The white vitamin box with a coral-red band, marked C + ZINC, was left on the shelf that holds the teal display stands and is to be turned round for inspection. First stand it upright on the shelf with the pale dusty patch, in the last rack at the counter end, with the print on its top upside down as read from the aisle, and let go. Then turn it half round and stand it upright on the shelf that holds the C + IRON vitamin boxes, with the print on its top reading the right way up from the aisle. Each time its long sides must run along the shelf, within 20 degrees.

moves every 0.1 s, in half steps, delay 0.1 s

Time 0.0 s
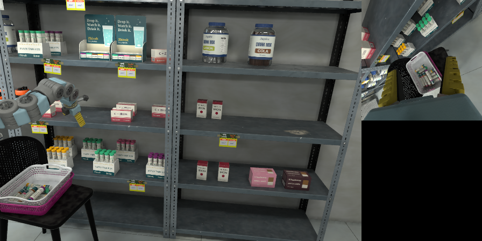C519 R358619594486582555583540461092e351577505

hold
R500494500
R500482500e500484500
R502468500e500468500
R502456500e502458500
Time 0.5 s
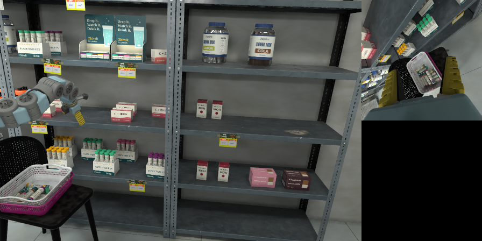C519 R358616594486582555583540461092e351576505

R500454500e502456500
R500456500e500458500
R500458500e500458500
R500460500e500458500
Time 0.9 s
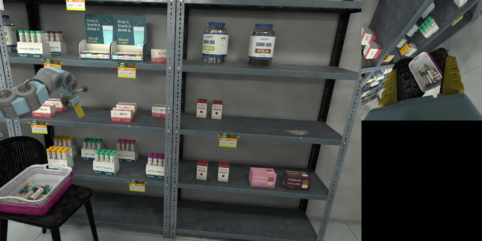C519 R358604594487582555583540461092e351564505

R500460500e500460500
R500460500e500460500
R500464500e498462500
R500476500e496470499
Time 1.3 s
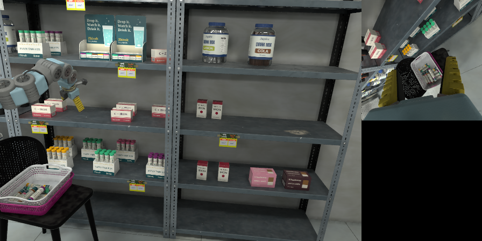C519 R358596594487582555583540461092e352557505

Re496486499
hold
hold
R500498500
hold
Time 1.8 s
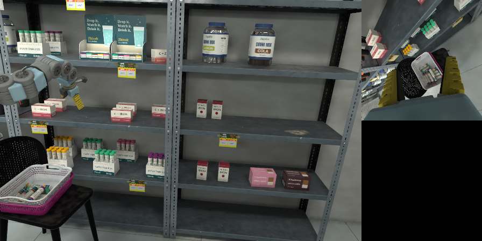C519 R358595594486582555583540461092e351553505

B501500501
B505500507
B513500519
B522499532
B531499543
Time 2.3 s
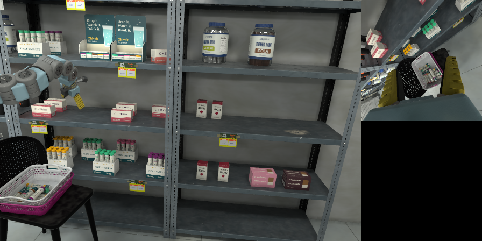C519 R359595598484582555585540464092e357553509

B538498553
B544495561
B549493568
B551490572
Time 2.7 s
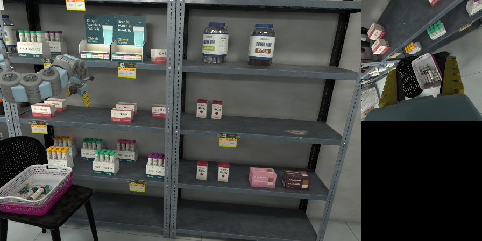C519 R362595609477582552589540477092e371553520

B552486573
B551484573
B548482571
B543480566
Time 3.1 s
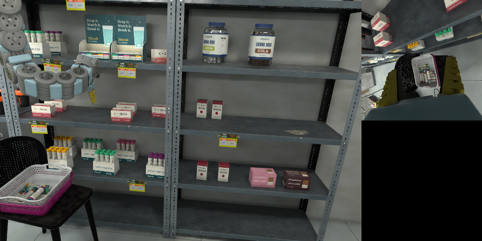C519 R364595623466582545592539498092e393553538

B538480560
B531482551
B524485541
B517488530
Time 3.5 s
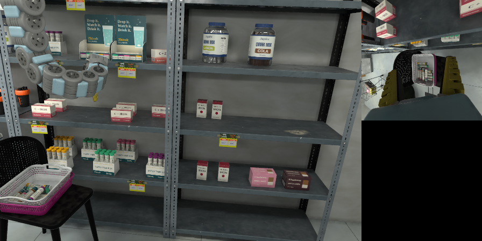C519 R362595631457582537590540517092e409553554

B509493518
B503498506
hold
hold
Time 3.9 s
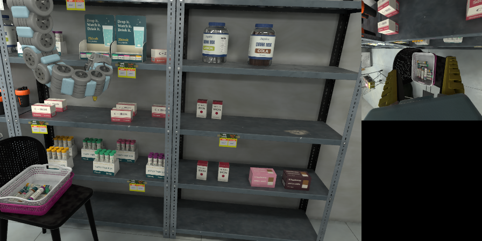C519 R361594632455582535589540521092e411553557

hold
hold
R524474506504508502500e505504494
R549448514507516504500e518494487
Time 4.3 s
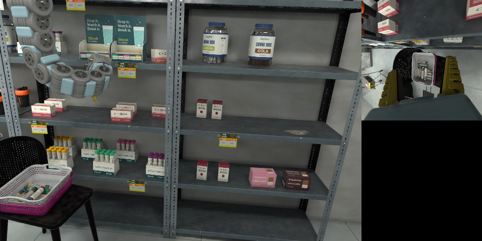C519 R363592632456582537590540519092e411553556

R567434519510518503500e530478486
R569428518510518503500e533472485
R572426518512518504500
R574426519512518502500
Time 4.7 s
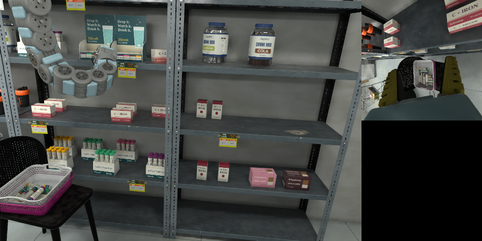C519 R378576636460577549591541509092e418547553

R576428515511516501500
R577426513512516499500
R577428513513514498500
R578432511511512497500
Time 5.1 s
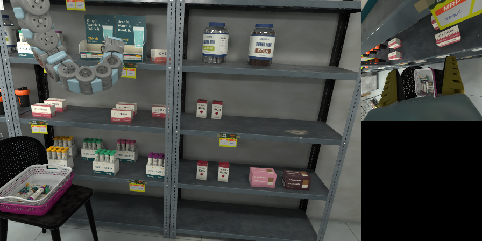C519 R393562638466574559592540502092e424541550

R579430512511512497500
R580434511509510496500
R582434512510508494500
R582436512508508493500
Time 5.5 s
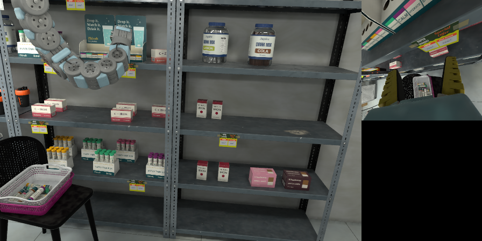C519 R413545641474569567593537498092e433531549

R586438513507508490500
R586440521508506489500
R586446525508506489500e526474532
R588448530507506488500
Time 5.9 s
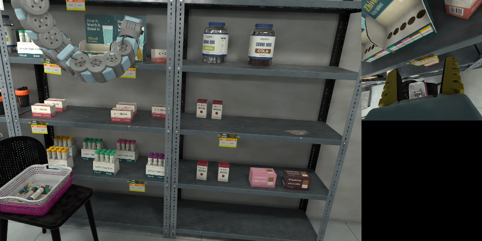C519 R433532645481567572595531496092e440524553

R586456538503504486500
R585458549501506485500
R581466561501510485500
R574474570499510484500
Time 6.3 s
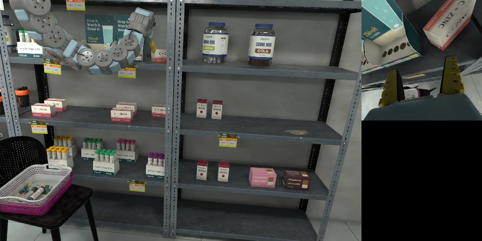C519 R451523655489567573597522494092e443516567

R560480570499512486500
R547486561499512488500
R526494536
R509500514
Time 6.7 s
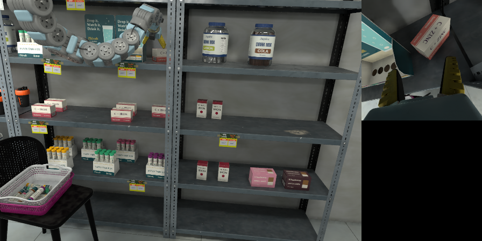C519 R461520668497568573598516489092e440511582

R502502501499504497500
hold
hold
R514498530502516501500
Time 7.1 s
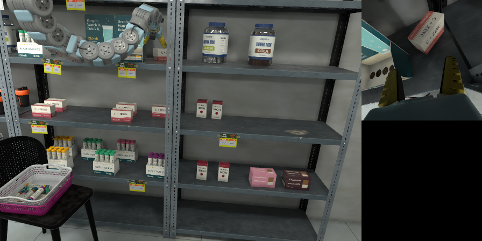C519 R462520668499569573598515487092e439511582

R527494560504530505500
R528496576506534505500
R530500577507538504500
R525502581508540502500
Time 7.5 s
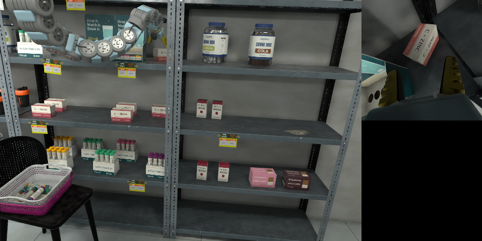C519 R467520681511567574593519468092e434510593

R523514580506540501500
R519528576504538500500
R517538566504536500500
R512540545504528497500
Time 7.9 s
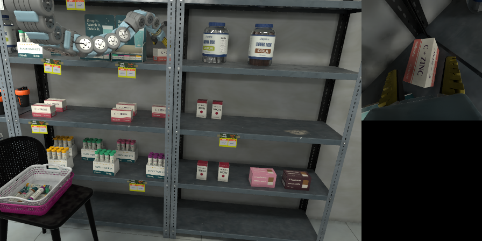C519 R472524698529565571580524445092e422509612

R509542525500520496500
R508534511500514496500
R504524505501508498500
R503516499
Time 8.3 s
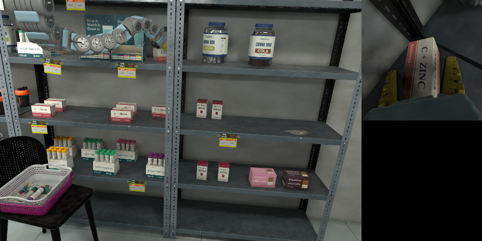C519 R474531703539563567573524436092e415511620

R503514499498502499500
R501512498496502498460
R502510496496502498460
R502510496498500499460
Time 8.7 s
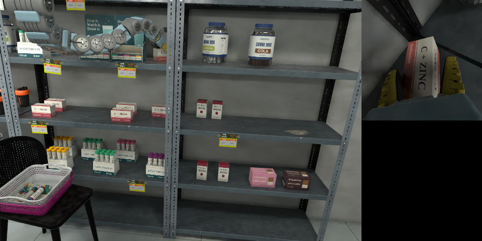C519 R474531704539563567572524435084e414511620

R504512497498500499460
R500510500498500499490
R497510501500498500490
R497506501500498500490
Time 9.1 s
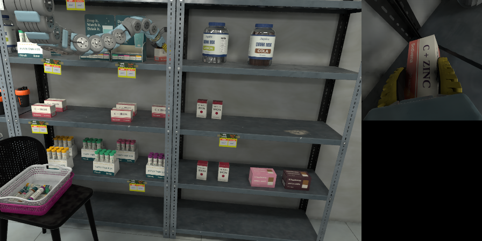C519 R475531703540563566572523434070e414511620

R498498499499496497490
R499486502497492494500
R502474501494490490500
R502464501494490490490
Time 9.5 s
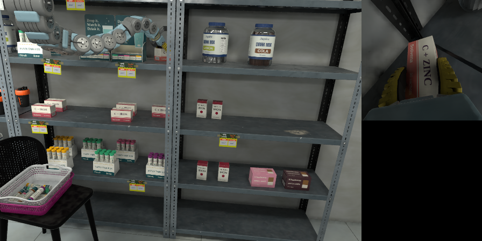C519 R475529703540563566575518437067e414511620

R501464498494490490490
R500470500495492493490
hold
R499494502
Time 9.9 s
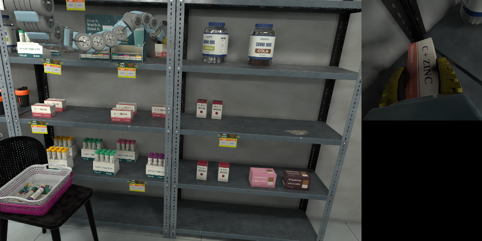C519 R475523703540564566580511441066e415506621

hold
hold
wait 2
R492498485500492500500
R485498465500486500500
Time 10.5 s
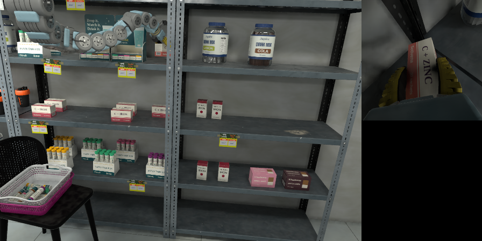C519 R474522702539563567581511443066e416507619

R480500444500480500500
R475504428499476502500
R471502413499474502500
R471504410501476503500
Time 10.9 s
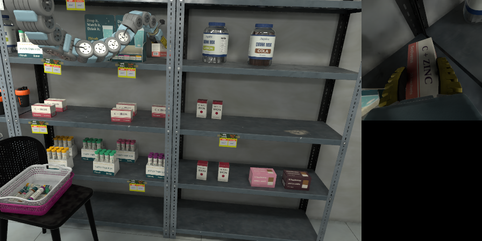C519 R468522686529563572589510456066e426514599

R481504442501484503500
R494502481
R500502500498498504500
R501502498
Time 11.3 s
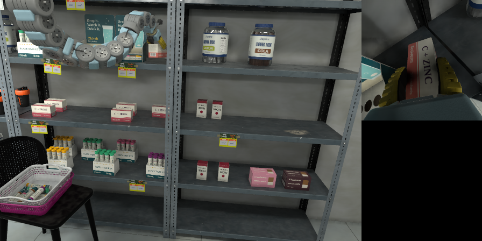C519 R465522679523563574592511462066e431516590

R497500492500498500500
R488498455500492500500
R475500414500484500500
R468502397500478500500e546516386
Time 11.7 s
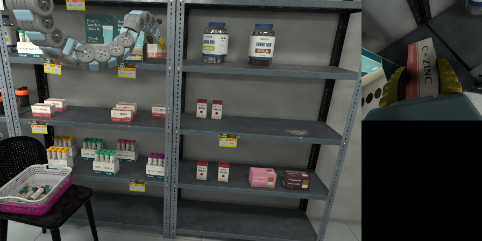C519 R463522669520563575594510467066e435517578

R466500396499474502500
R474500396501472503500
R483502394503472504500
R505502396503476504500
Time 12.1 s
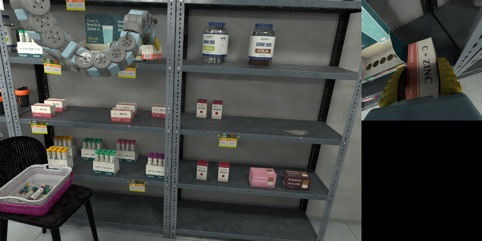C519 R456523646506563578598510484066e442520554

R526508403504482502500
R530538421506494501500
R522570441507504499500
R502590458506506501500
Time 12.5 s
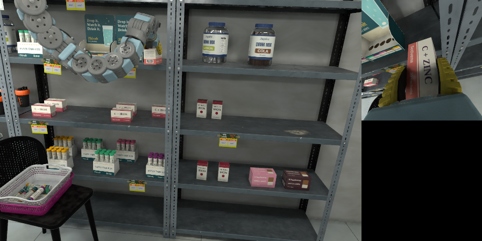C519 R461529630501560580599511491066e444525539

R488598467504508500500
R479602471503510499500e446574453
R472600476503508499500
R468598479502506501500
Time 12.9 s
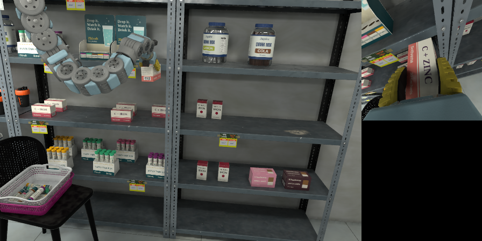C519 R457554623507557582598511484066e431544524

R466600478502508501500
R464600479502508501500
R461600480500506500500e435554468
R463598480501506498500e436558475
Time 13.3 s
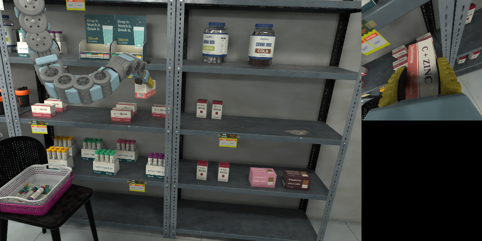C519 R450576618511556582597511479066e417556516

R460598481500508500500e432556475
R460596481500508500500e437550478
R459598483500506500500e441544478
R460598481500506500500e443542479
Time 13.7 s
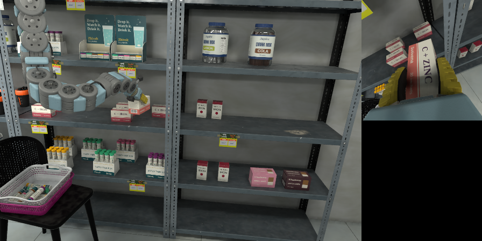C519 R442596615515556582596512474066e406566513

R459596483501508498500
R457598482500508500500
R456598481500506500500
R457594484501506498500
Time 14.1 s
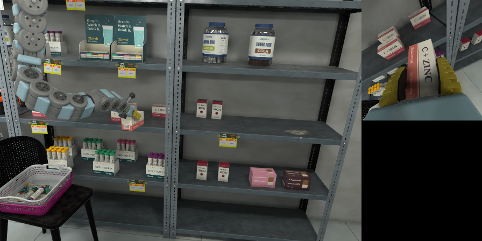C519 R433618611519555582595512470066e394575508

R457598482498508499500
R457598484498508499500
R455596483498506499500
R456596481500506500500
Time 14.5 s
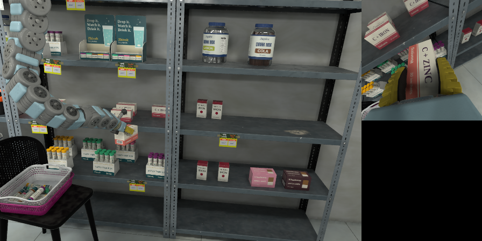C519 R423640607523554581593512465066e384586507

R456590486500506500500
R460582486497506501500
R465570489
R477552492498504499500
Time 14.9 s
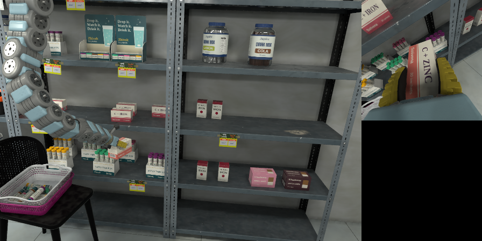C519 R414660604526554580592512462066e381595506

R488526496
hold
R503500499
hold
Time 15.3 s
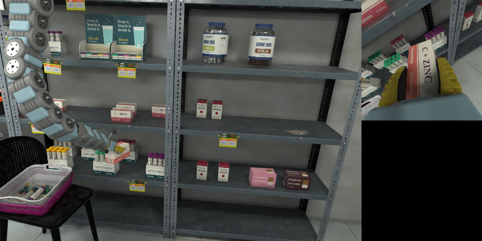C519 R412663603528554579591511460066e378597507

hold
hold
B503497504
B508494509
B513490514
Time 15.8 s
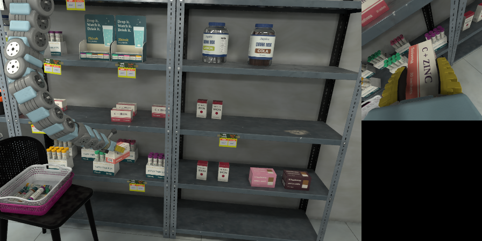C519 R412664604527555579591511461066e380597507

B517485519
B522482525
B526478529
B529473533
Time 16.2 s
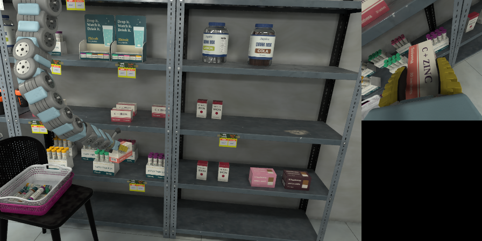C519 R417663608522554581594511467066e393597510

B532469537
B535465542
B537461545
B538456548
